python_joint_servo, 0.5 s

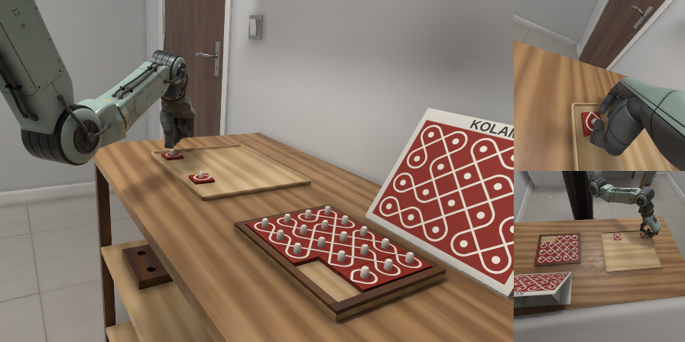R joints -27 20 93 9 -77 -14, 603 327 33, 0 0 -100, 75 67 -1, 5, tips 22 39 128, 24 74 130, 8 52 89, -13 49 79. Torso joints 583. Base. Camera 13 -619 340, 66 68 -31, 73 -68 7
arm.servo_j([-0.479, 0.341, 1.624, 0.153, -1.342, -0.236])
arm.gripper.move(0.005)
arm.move_thumb(0.022, 0.039, 0.128)
arm.move_index(0.024, 0.074, 0.130)
arm.move_middle(0.008, 0.052, 0.089)
arm.move_ring(-0.013, 0.049, 0.079)
torso.move(0.583)
base.move(0.000, 0.000, 0.000)

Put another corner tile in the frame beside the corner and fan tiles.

arm.servo_j([-0.477, 0.333, 1.615, 0.156, -1.324, -0.241])
arm.move_index(0.024, 0.073, 0.130)
arm.move_ring(-0.013, 0.049, 0.080)
